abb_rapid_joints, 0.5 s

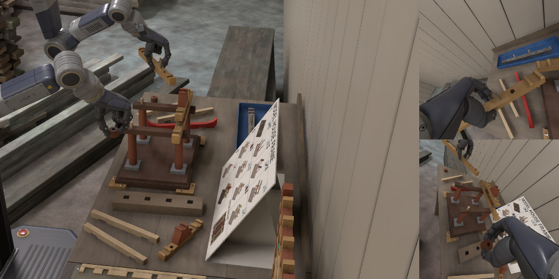R joints 74 43 -73 107 63 -81 -27, 442 -230 247, 0 0 -100, 70 72 0, 18, tips 15 29 124, 23 62 125, 6 63 125, -10 43 56, -22 42 51. L joints 40 18 -51 111 -13 -96 43, 469 247 220, 1 1 -100, -82 -58 -1, 17, tips 14 -30 124, 24 -61 125, 6 -62 125, -10 -43 56, -22 -42 51. Torso joints 703. Base. Camera 811 -1498 1026, -8 85 -52, 99 11 3
T_ROB_R: MoveAbsJ [74.2,43.0,-73.2,107.4,63.1,-81.1,-27.5], vmax, fine, tool0;
T_ROB_R: g_MoveTo 18.4;
T_ROB_R: Set_thumb [15.2,28.9,124.1];
T_ROB_R: Set_index [23.2,61.8,125.1];
T_ROB_R: Set_middle [6.3,62.7,124.9];
T_ROB_R: Set_ring [-9.8,42.8,56.0];
T_ROB_R: Set_little [-22.1,41.9,51.1];
T_ROB_L: MoveAbsJ [40.5,17.8,-51.0,110.9,-13.1,-95.7,43.4], vmax, fine, tool0;
T_ROB_L: g_MoveTo 17.2;
T_ROB_L: Set_thumb [14.2,-29.5,124.0];
T_ROB_L: Set_index [24.0,-61.3,125.0];
T_ROB_L: Set_middle [6.3,-62.3,124.9];
T_ROB_L: Set_ring [-10.3,-43.0,56.1];
T_ROB_L: Set_little [-22.2,-42.2,50.8];
Set_torso [703.4];
Set_base [0.0,0.0,0.0];

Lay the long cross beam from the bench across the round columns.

T_ROB_R: MoveAbsJ [74.2,43.1,-73.1,107.4,63.1,-81.2,-27.4], vmax, fine, tool0;
T_ROB_R: g_MoveTo 3.4;
T_ROB_R: Set_thumb [15.1,38.4,122.1];
T_ROB_R: Set_index [23.1,58.4,124.0];
T_ROB_R: Set_middle [6.0,58.9,123.7];
T_ROB_R: Set_ring [-9.9,43.1,56.5];
T_ROB_R: Set_little [-21.4,41.1,51.7];
T_ROB_L: MoveAbsJ [26.8,22.1,-58.8,110.4,-10.0,-97.6,47.3], vmax, fine, tool0;
T_ROB_L: g_MoveTo 2.7;
T_ROB_L: Set_thumb [17.2,-44.5,119.0];
T_ROB_L: Set_index [22.7,-53.8,122.5];
T_ROB_L: Set_middle [6.1,-56.5,122.0];
T_ROB_L: Set_ring [-10.7,-42.5,55.9];
T_ROB_L: Set_little [-21.8,-42.2,50.7];
Set_base [0.1,0.0,0.0];
